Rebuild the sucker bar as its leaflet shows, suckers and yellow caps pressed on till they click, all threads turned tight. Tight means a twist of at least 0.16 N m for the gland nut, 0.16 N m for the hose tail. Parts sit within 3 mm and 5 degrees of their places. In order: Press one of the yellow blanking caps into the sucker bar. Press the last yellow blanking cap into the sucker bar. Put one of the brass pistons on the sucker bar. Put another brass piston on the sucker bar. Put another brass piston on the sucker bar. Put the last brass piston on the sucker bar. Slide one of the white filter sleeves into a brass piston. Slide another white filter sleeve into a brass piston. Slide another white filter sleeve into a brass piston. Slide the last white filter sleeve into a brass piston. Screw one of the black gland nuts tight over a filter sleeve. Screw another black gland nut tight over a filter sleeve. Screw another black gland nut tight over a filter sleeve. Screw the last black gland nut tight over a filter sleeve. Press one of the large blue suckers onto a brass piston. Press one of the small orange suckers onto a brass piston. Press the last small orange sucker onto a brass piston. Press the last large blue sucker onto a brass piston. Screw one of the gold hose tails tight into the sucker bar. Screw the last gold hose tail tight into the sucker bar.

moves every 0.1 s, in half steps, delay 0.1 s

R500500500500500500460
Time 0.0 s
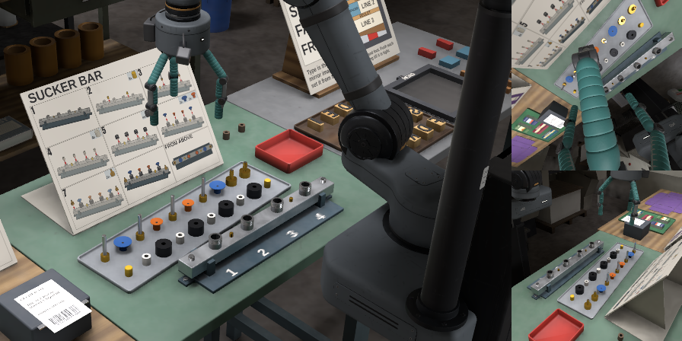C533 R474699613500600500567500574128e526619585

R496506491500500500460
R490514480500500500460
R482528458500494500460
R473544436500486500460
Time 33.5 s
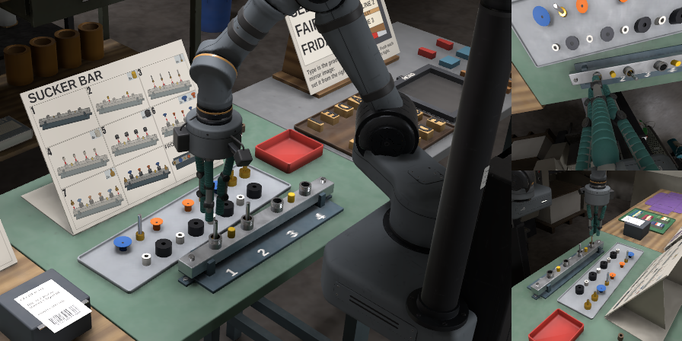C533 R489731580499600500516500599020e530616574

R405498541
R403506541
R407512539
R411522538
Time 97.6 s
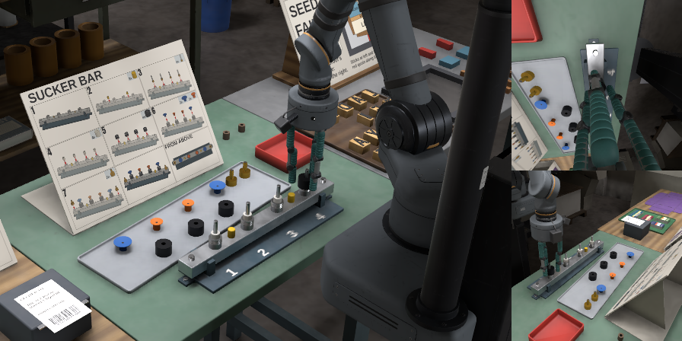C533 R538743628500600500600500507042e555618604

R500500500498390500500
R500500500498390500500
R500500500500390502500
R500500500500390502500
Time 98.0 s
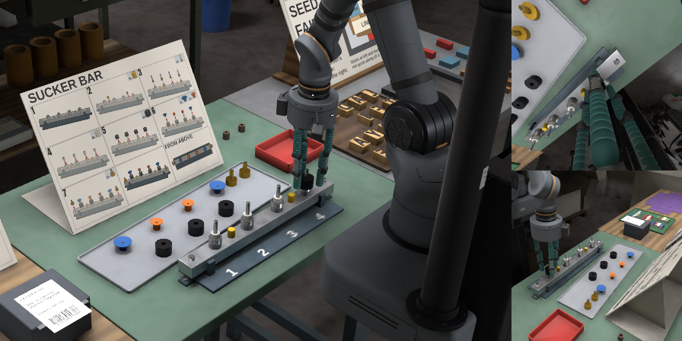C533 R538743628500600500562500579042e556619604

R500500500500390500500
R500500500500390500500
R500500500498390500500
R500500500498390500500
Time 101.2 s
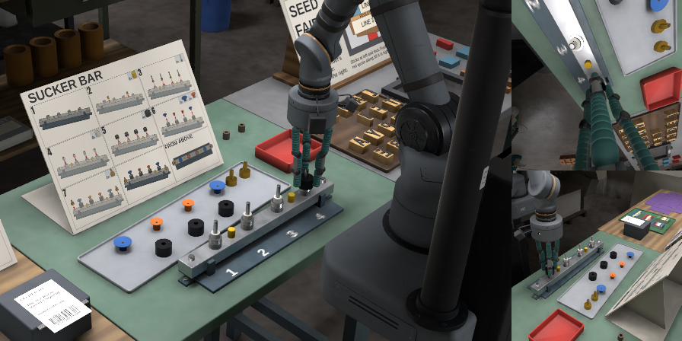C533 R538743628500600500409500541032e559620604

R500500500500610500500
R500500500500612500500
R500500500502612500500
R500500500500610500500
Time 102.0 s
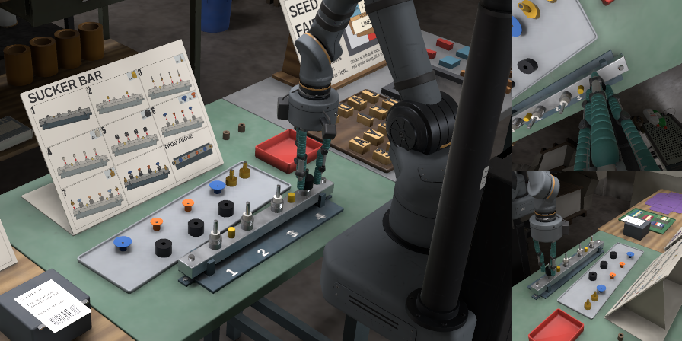C533 R538743628500600500557500582032e557619604

R500500500500610498500
R500500500500610498500
R500500500500610498500
R500500500500610500500
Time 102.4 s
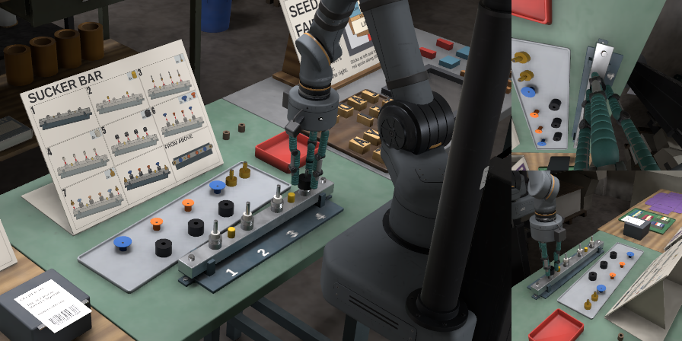C533 R538743628500600500599500514032e555618604

R500500500500610500500
R500500500500612498500
R500500500500612500500
R500500500500610500500
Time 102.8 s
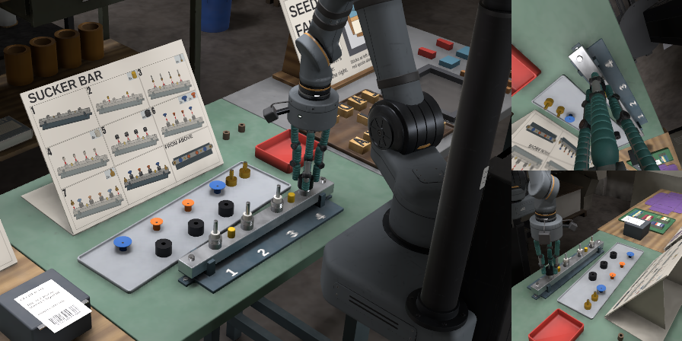C533 R538743628500600500577500436032e553618604

R500500500500610498500
R500500500500610500500e498500500
R500500500500610500500
R500500500500610500500
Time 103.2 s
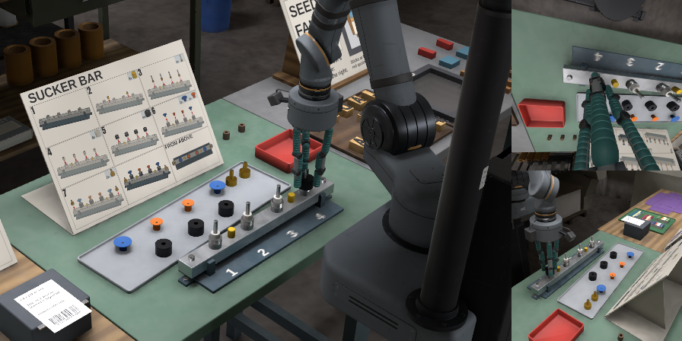C533 R538743628500600500516500401032e552617604

R500500500500606500500
R500500500500586500500
R500500500500560500510
R500500500500532500500
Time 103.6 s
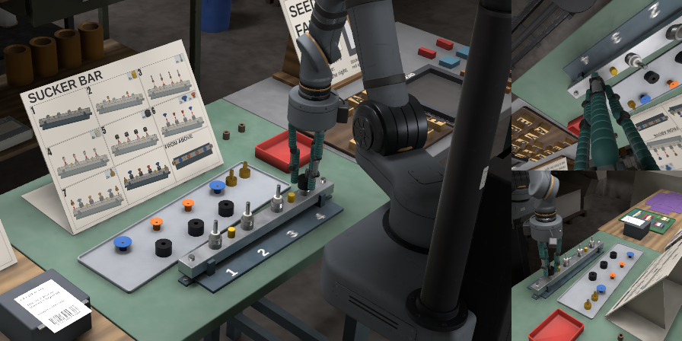C533 R538743628500600500441500420032e550617603

hold
hold
R500500500500494500500
R500500500500468500500
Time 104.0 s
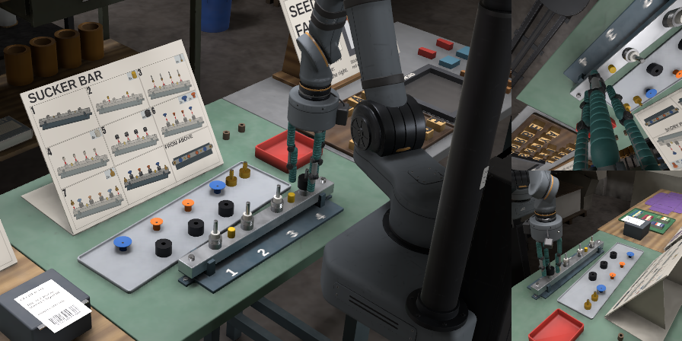C533 R538743628500600500434500425042e550617603

R500500500500436500500
R500500500498412500500
R500500500498396500500
R500500500500390500500
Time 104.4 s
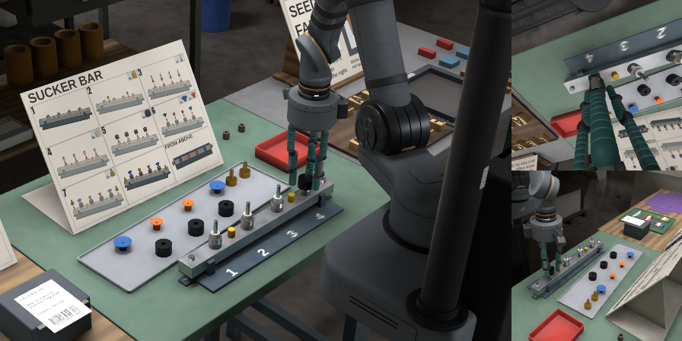C533 R538743628500600500479500402042e550617603

R500500498500390500500
R500500498500390502500
R502500500500390502500
R502500502498390500500
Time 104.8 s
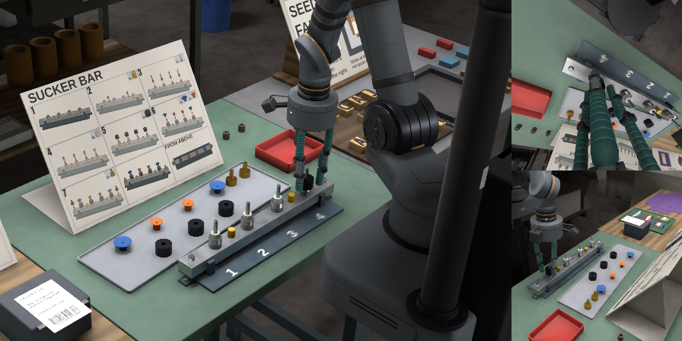C533 R538743628500600500558500419042e552617604

R500500502498390500500
R498500500500390502500
R500500498500390502500
R502500498500390500500
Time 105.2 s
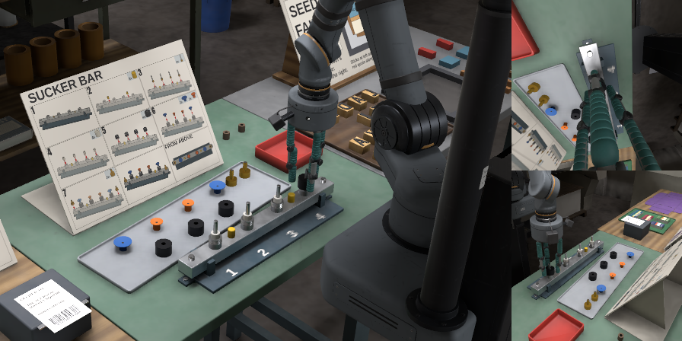C533 R538743628500600500599500487042e554618604

R500500500498390500500
R500500502498390500500e516506503
R500500502500390500500
R502500500500392502500
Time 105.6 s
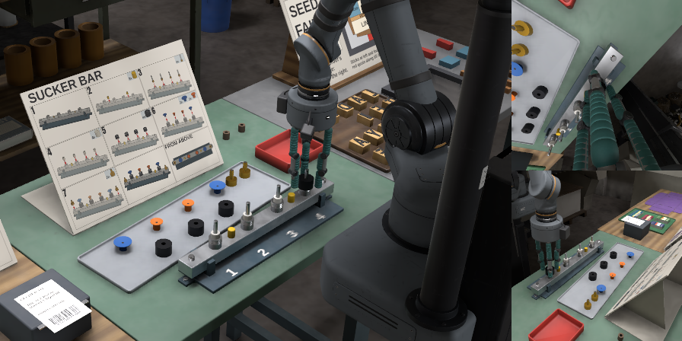C533 R538743628501600500576499564042e556619604

R500500500498390502500
R498500500498390500500
R500500500500390500500
R500500500500390500500
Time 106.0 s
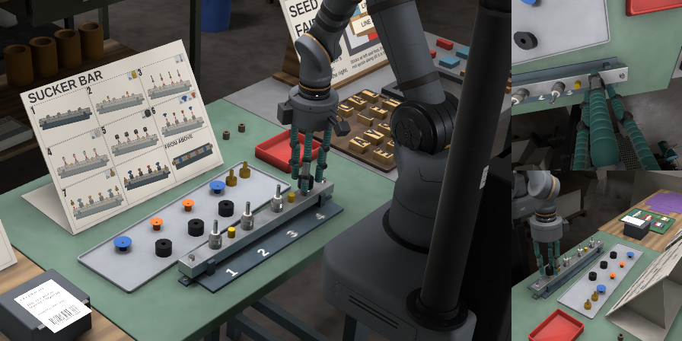C533 R538743628500600500505500600042e558619604

R500500500500390500500
R500500500500390500500
R500500500498390500500
R500500500498390500500
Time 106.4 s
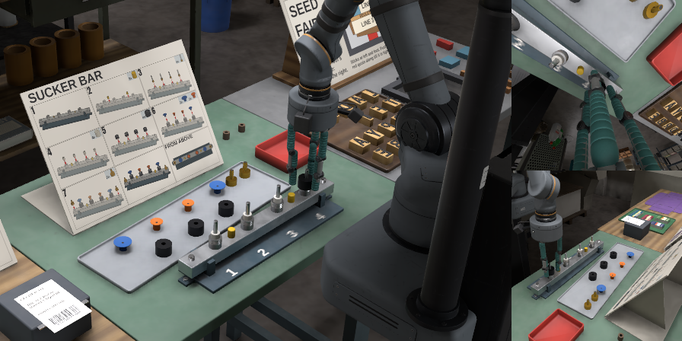C533 R538743628500600500430500571042e559620604

R500500500500390500500
R500500500500390502500
R500500500500394500500
R500500500500416500500
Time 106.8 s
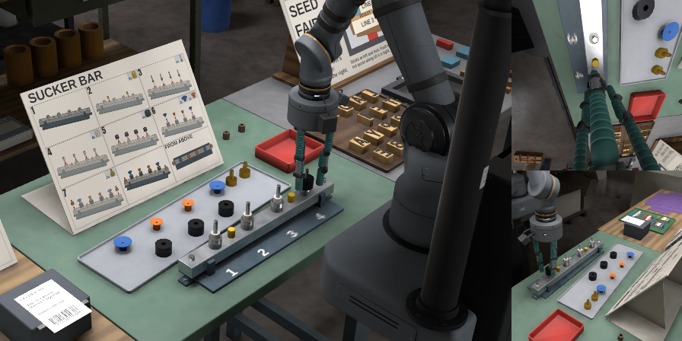C533 R538743628500600500400500497042e560620604

R500500500500440500500
R500500500500468500500
hold
hold
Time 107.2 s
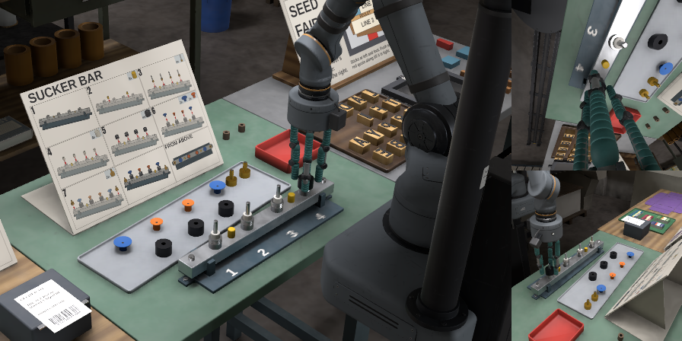C533 R538743628500600500408500460042e560621604

R500500500500502500481
hold
hold
hold
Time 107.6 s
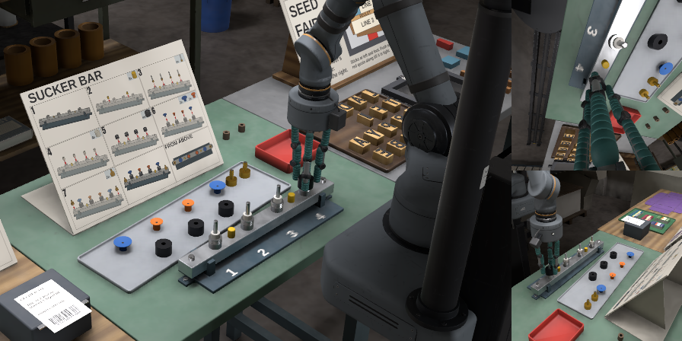C533 R538743628500600500408500461033e560621604

hold
hold
hold
hold
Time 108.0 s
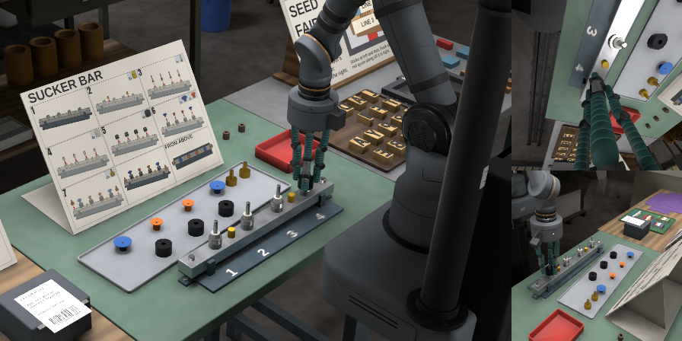C533 R538743628500600500408500461032e560621604

hold
hold
R502500500500532500500
R502500500500566500500
R502500500500590500500
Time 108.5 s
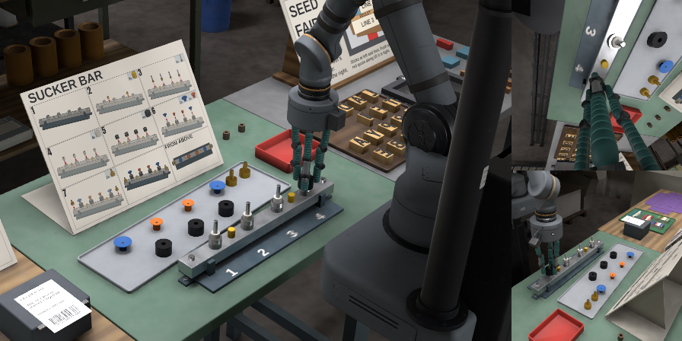C533 R538743628500600500405500470032e560621604

R500500500500604500500
R500500500500610500500
R502500500500610500500
R502500500500610500500e502500500
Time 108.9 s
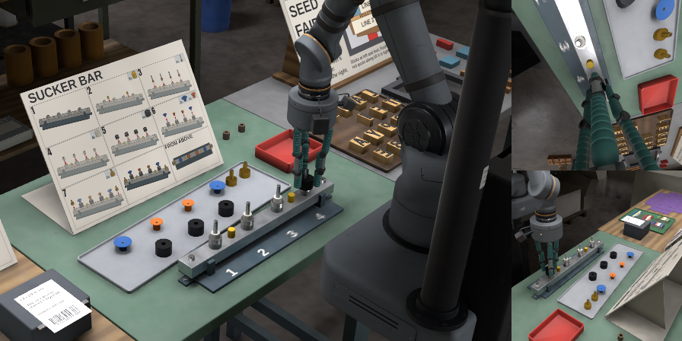C533 R538744628500600500409500541032e559620604

R502500500500610500500
R502500500500610500500
R500500500500610498500
R500500500500612498500
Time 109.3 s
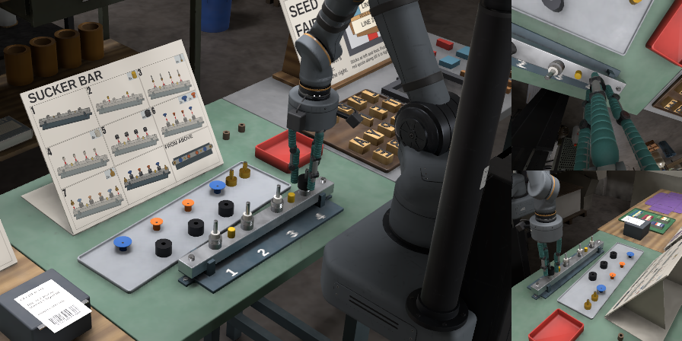C533 R538744628500600500468500595032e559620604

R502500500500610500500
R502500500500610498500
R500500500500610498500
R500500500500612500500
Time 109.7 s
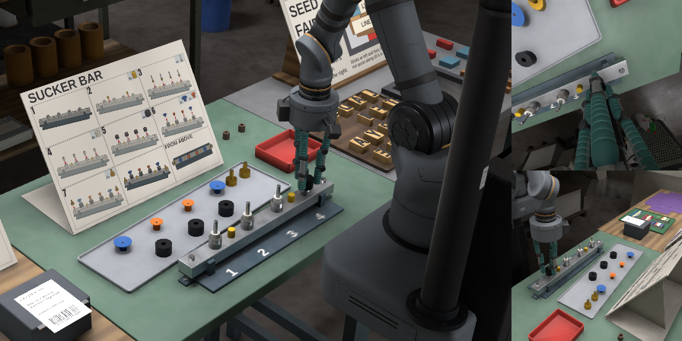C533 R538744628500600500548500588032e557619604

R500500500500612498500
R500500500500610498500
R500500500500610500500
R500500500500610498500
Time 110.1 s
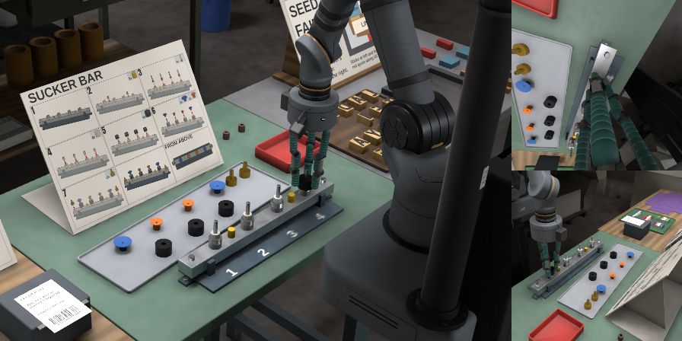C533 R538744628500600500597500524032e555618605

R500500500500610498500
R500500500500610500500
R500500500500610500500
R500500500500610498500
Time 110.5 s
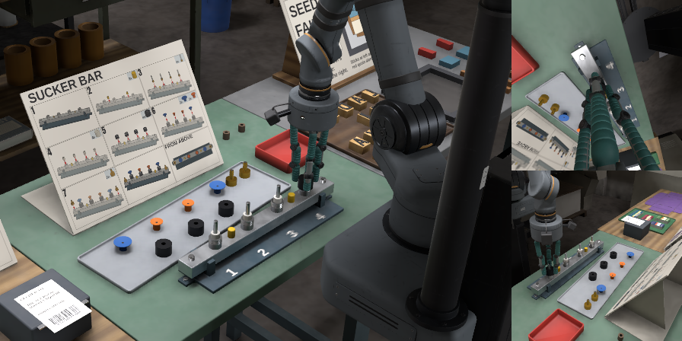C533 R538744628500600500584500445032e553618604

R500500500500610498500e496500499
R500500500500610500500
R500500500500610500500
R500500500500612498500
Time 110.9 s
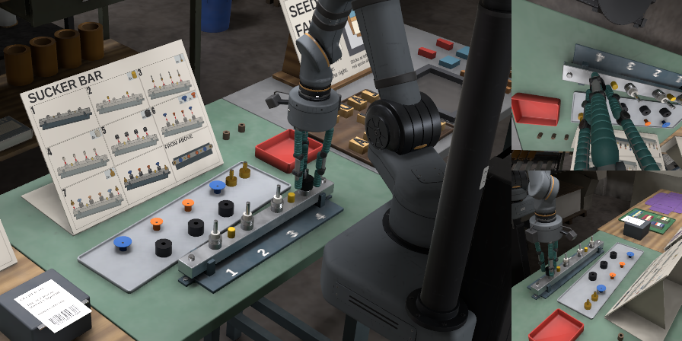C533 R538744628499600500517500401032e552618604

R500500500500606498500
R500500500500584500500
R500500500500558500510
R500500500498530498500
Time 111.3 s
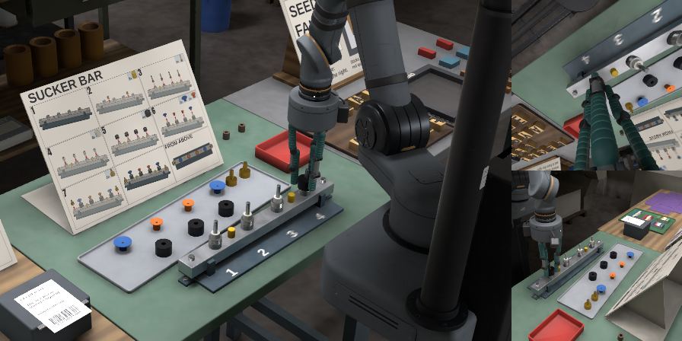C533 R538744628500600500445500416032e550617604

R500500500500510498500
R500500500500502500500
R500500500500494500500
R502500500500468500500
